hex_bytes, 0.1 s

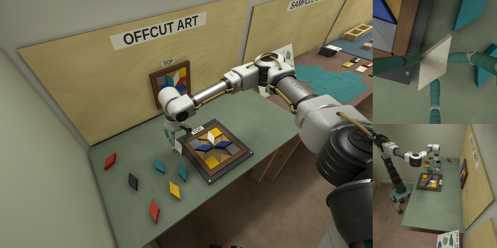R -79 695 507, -1 100 0, -93 0 -37, 42, tips 0 -28 200, 23 14 199, -23 14 199. Base. Camera 788, -4 73 68, 100 5 0

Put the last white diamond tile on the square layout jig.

8706F9801800800846D8B800800800800800800800800800800800800
